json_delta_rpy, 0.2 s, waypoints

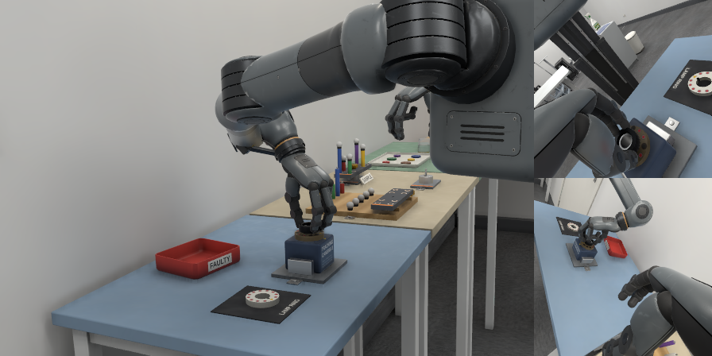R 431 -372 237, 0 2 -100, 60 80 2, 62, tips 17 8 124, 27 86 125, 6 86 125, -13 40 67. L 469 -25 98, -2 1 -100, 100 -10 -2, 31, tips 17 -23 123, 26 -71 125, 6 -71 124, -13 -42 57. Base. Camera -288 897 420, 67 -72 -19, -73 -68 -4

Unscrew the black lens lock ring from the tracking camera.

{"right": {"position": {"x": -0.4, "y": 0.2, "z": 0.3}, "grip": 0.65, "thumb": {"thumb_x": 0.1, "thumb_y": -0.1, "thumb_z": 0.0}, "index": {"index_x": -0.1, "index_y": 0.3, "index_z": 0.0}, "middle": {"middle_x": 0.0, "middle_y": 0.4, "middle_z": 0.0}, "ring": {"ring_x": 0.1, "ring_y": -0.1, "ring_z": -0.7}}, "left": {"position": {"x": -0.6, "y": 0.2, "z": -2.1}, "rotation": {"roll": -0.3, "pitch": -0.4, "yaw": 26.0}, "grip": 0.17, "thumb": {"thumb_x": 3.5, "thumb_y": -28.0, "thumb_z": -9.3}, "index": {"index_x": -1.0, "index_y": 14.7, "index_z": -3.6}, "middle": {"middle_x": 0.0, "middle_y": 13.8, "middle_z": -4.9}, "ring": {"ring_x": 0.2, "ring_y": 0.7, "ring_z": 0.6}}}
